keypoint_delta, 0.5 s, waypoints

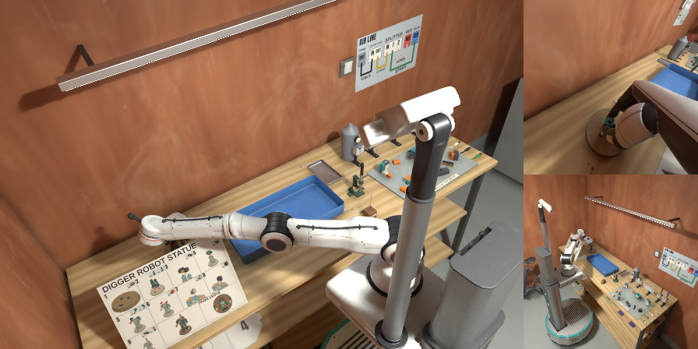R -501 1144 980, -36 92 16, 55 7 83, 6, tips 22 47 176, 22 85 178, 9 64 89, -14 61 80, -31 59 72. Base. Camera 1251, -8 65 75, 99 12 0

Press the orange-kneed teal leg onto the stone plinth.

R500499501497500495502501502t500497500i499503500m500500500r500500500l501499501 B500500500
